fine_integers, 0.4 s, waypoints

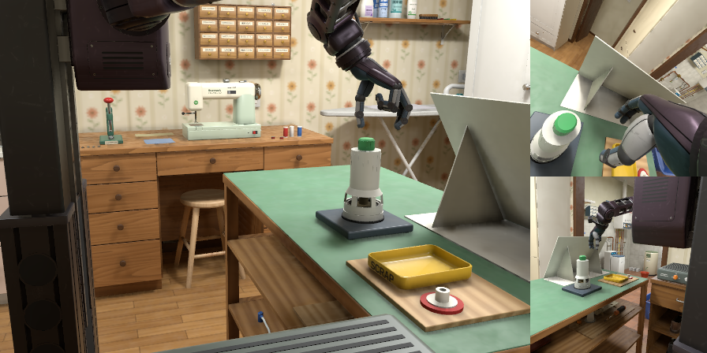R 490 -137 221, 0 1 -100, 95 -32 -1, 52, tips 13 7 105, 20 72 105, 5 71 105, -8 34 55, -18 33 50. Base. Camera 93 -977 334, 21 95 -23, 98 -21 0
48990,-13717,22061,-25430,-18268,-58,5205,1279,696,10453,1960,7208,10550,518,7113,10537,-833,3372,5548,-1794,3251,5024,0,0,0

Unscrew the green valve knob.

49468,-9214,22561,-29766,-10011,7,2717,1332,2133,10306,1960,6406,10495,518,6328,10437,-835,3376,5438,-1739,3251,5071,25,-3,2
